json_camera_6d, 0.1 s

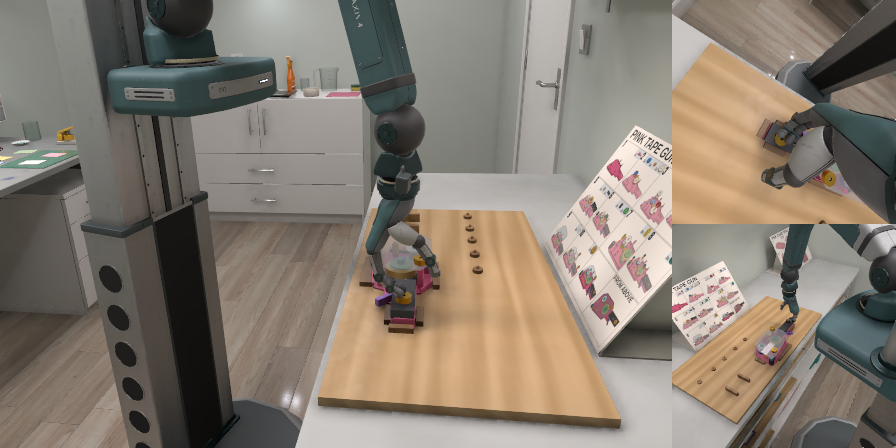R 125 87 871, 58 81 7, -72 47 51, 53, tips 15 13 125, 24 80 125, 7 81 125. Base. Camera 493, -3 -93 -36
{"arm": {"position": [0.125, 0.087, 0.871], "rotation": [-0.386, 0.344, -0.856, -0.719, 0.469, 0.512], "gripper": 0.053, "thumb": [0.015, 0.013, 0.125], "index": [0.024, 0.080, 0.125], "middle": [0.007, 0.081, 0.125]}, "base": [0.000, 0.000, 0.000]}

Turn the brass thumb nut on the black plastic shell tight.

{"arm": {"position": [0.127, 0.091, 0.872], "rotation": [-0.402, 0.341, -0.850, -0.708, 0.472, 0.525], "gripper": 0.060, "thumb": [0.015, 0.013, 0.125], "index": [0.025, 0.090, 0.126], "middle": [0.007, 0.085, 0.126]}, "base": [0.000, 0.000, 0.000]}
